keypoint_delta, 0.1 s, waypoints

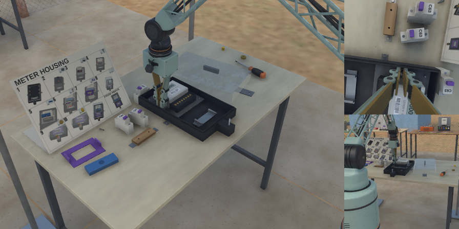R -42 911 1227, 0 100 0, -74 0 67, 8. Camera 966, 0 62 78, 100 0 0

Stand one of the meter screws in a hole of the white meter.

R500508500497501503503501497
